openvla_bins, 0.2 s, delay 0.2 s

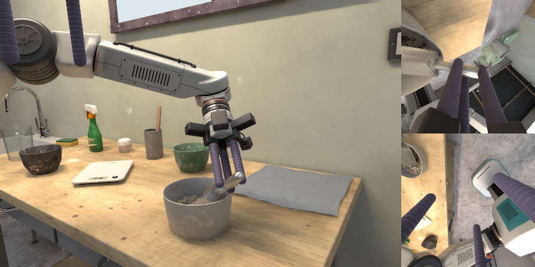R -214 -94 346, 4 98 20, 31 18 -94, 116. L 57 95 539, 13 83 -55, 81 -40 -42, 31. Camera 335, -5 -98 -20

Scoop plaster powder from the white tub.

128 128 128 128 128 128 255 128 128 128 128 128 128 51
